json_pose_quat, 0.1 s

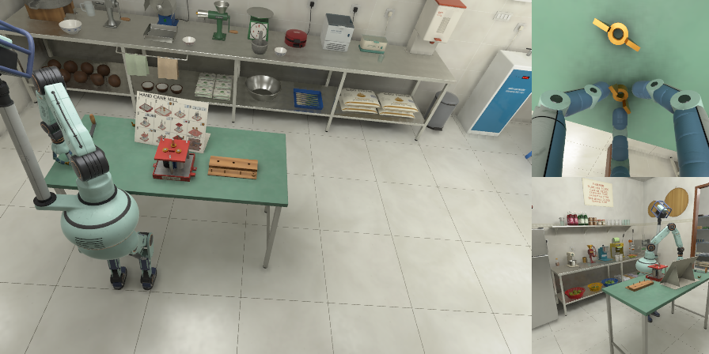R 278 283 23, 0 0 -100, -99 17 0, 29, tips 0 -22 147, 20 12 147, -20 11 147. Base. Camera -1085 -600 1437, 68 -11 -73, -4 -99 11
{"arm": {"position": [0.278, 0.283, 0.023], "rotation": [0.001, -0.645, 0.764, 0.000], "gripper": 0.029, "thumb": [0.000, -0.022, 0.147], "index": [0.020, 0.012, 0.147], "middle": [-0.020, 0.011, 0.147]}, "base": [0.000, 0.000, 0.000]}

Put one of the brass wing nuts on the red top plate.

{"arm": {"position": [0.277, 0.282, 0.014], "rotation": [0.002, -0.644, 0.765, 0.000], "gripper": 0.020, "thumb": [0.000, -0.016, 0.147], "index": [0.016, 0.009, 0.147], "middle": [-0.014, 0.008, 0.147]}}
